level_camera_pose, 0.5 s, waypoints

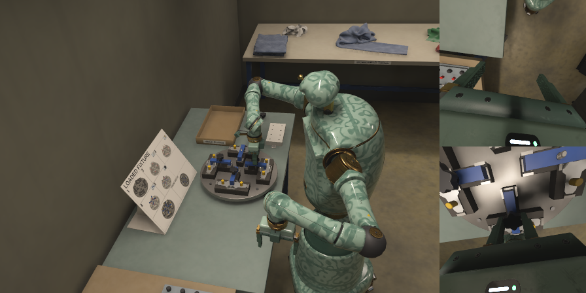R 65 1180 1421, 0 100 0, 19 0 98, 34. L 100 1081 826, 0 100 0, 94 0 -33, 110. Base. Camera 2126, -6 61 79, 100 9 0
R516795605500600500519500598034 L525770456500600500594500467110 B500500500

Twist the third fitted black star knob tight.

R516795605500600501592500540000
